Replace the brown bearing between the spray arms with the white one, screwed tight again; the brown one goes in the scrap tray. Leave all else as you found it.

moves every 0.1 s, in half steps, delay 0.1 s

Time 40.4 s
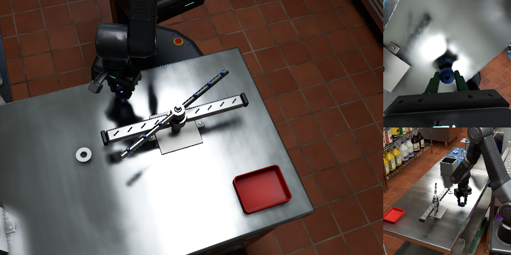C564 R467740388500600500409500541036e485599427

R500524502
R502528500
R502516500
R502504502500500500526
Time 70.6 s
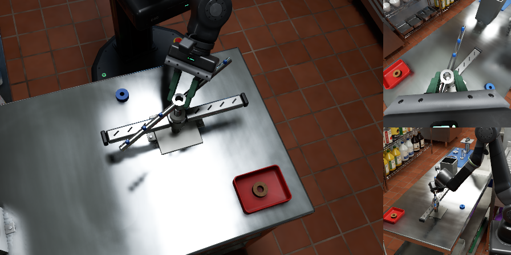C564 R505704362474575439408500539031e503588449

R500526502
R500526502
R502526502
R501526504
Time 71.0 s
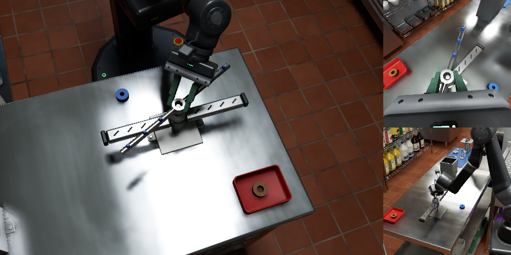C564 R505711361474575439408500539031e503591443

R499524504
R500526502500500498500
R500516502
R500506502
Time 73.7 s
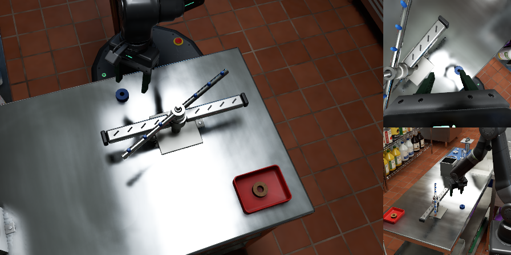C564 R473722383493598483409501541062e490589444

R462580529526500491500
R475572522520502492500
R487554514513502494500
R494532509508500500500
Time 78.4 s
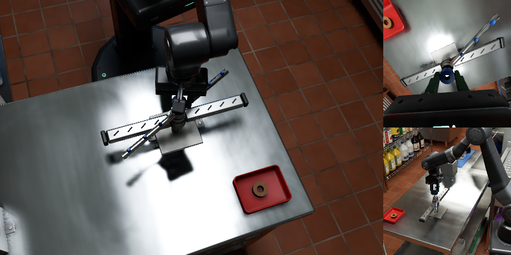C564 R506709363500600500400500499036e502594436

R500512502
R500510502
hold
hold
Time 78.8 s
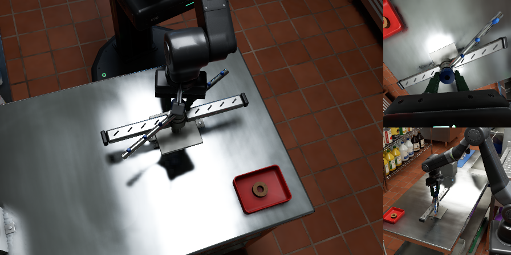C564 R506711363500600500400500499036e503595435

R502502502500546500500
R502502502500592500500
R502502502500606500500
R502502502500608500500
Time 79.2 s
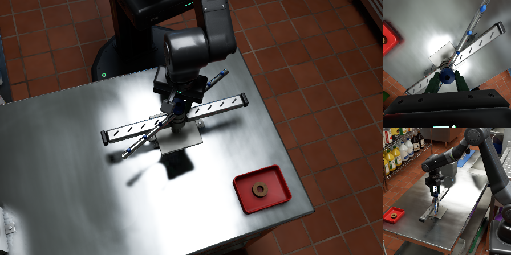C564 R506711363500600500409500542036e503595435

R502502502500608500500
R502502502500608500500
R502502502500608500500
R502502502500608500500
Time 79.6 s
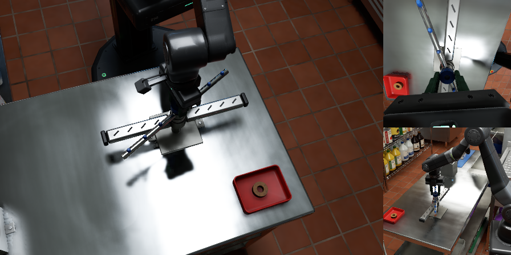C564 R505711363500600500459500591036e503595435

R502502502500608500500
R504502503500608500500
R504502503500610500500
R504502501500610500500
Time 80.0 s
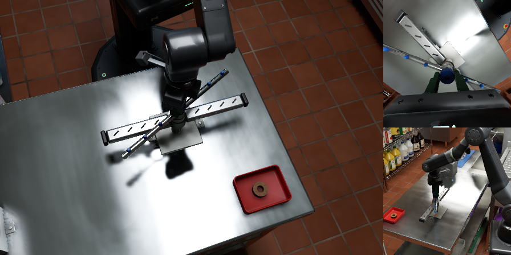C564 R505712363500600500548500588036e503595435

R502502500500608500500
R502502500500608500500
R502502500500608500500
R502502500500608500500
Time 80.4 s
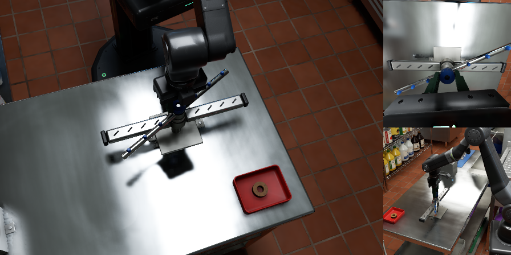C564 R506712363500600500597500524036e503595435

R502502500500608500500
R502502500500608500500
R502502500500608500500
R502502500500608500500
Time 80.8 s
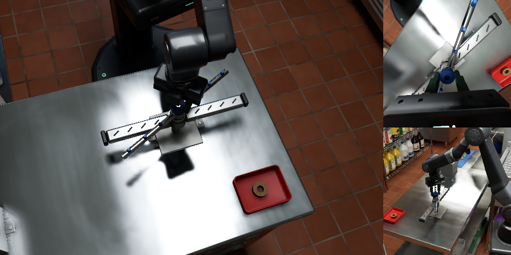C564 R506712363500600500584500445036e503595435

R502502500500608502500
R500502500500608502500
R500502500500608500500
R500502502500608500500
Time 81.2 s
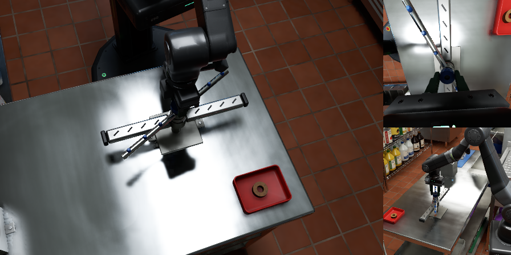C564 R506712363500600500517500401036e503595435

R500502502500608500500
R500502502500610500500
R500502502500610500500
R502502502500600500500
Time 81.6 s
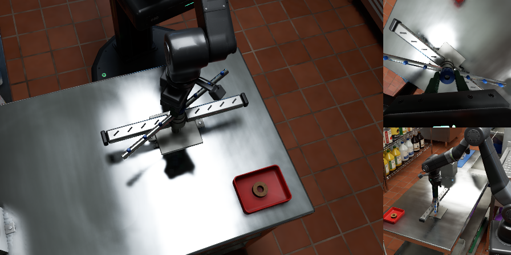C564 R506712363500600500439500421036e503595435

R502500502500562500500
R502500502500522500500
hold
hold
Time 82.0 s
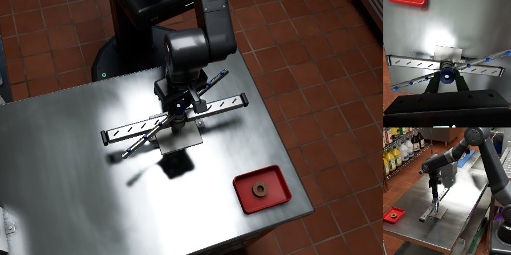C564 R506712363500600500414500449036e503595435

R502502502500500500514
hold
hold
hold
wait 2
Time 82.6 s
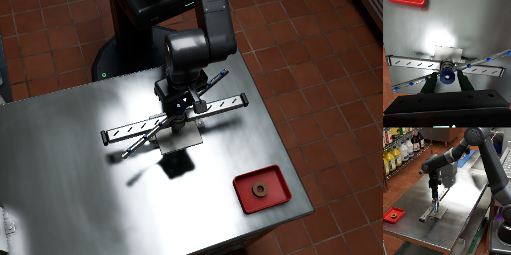C564 R506712363500600500414500449050e503595435

R499496504500476500500
R499496504500432500500
R500498502500402500500
R500498502500392500500
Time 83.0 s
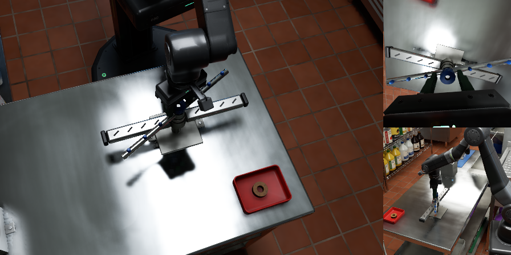C564 R506712363500600500429500430050e503595435

R500498502500392500500
R500498502500392500500
R500498502500392500500
R500498502500392500500
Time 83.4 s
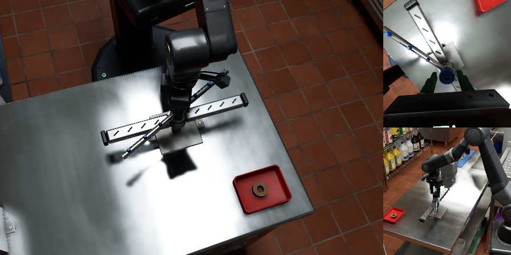C564 R506712363500600500514500401050e503595435

R500498502500392500500
R500500502500392500500
R499500504500392500500
R499498504500392500500
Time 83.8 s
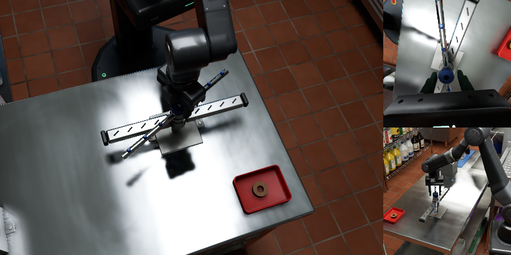C564 R506712363500600500577500436050e503595435

R500496502500392500500
R500498502502392500500
R500500502502392500500
R500498502500392500500
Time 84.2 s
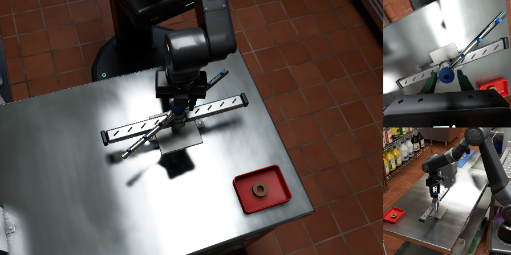C564 R506712363500600500597500524050e503595435

R500496502498392500500
R499498504500392500500
R499500504500392500500
R502498502500392500500
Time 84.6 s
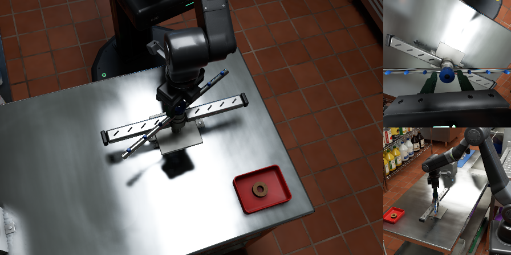C564 R506712363500600500548500588050e503595435

R502498502500392500500
R500498502500392500500
R500498502500392500500
R500498502500392500500
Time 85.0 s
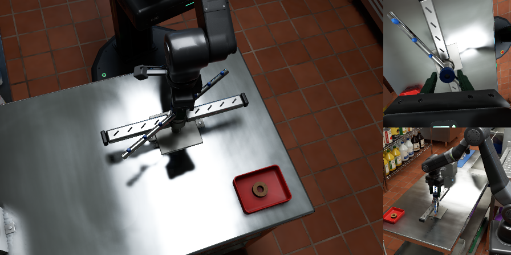C564 R506712363500600500467500594050e503595435

R500498502500416500500
R500498502500460500500
hold
hold
